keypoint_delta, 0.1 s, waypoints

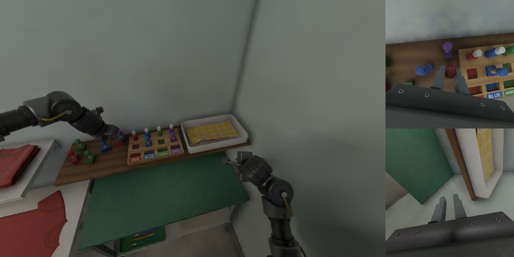R 206 560 399, 4 74 67, 4 -67 74, 18. L -378 510 510, 4 89 45, 100 0 -9, 22. Base. Head 0 41. Camera 1645, 0 66 75, 100 0 0

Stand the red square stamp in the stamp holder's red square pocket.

R500500500500503497500497503 L513491500492500501504500500 B500500500 E501498
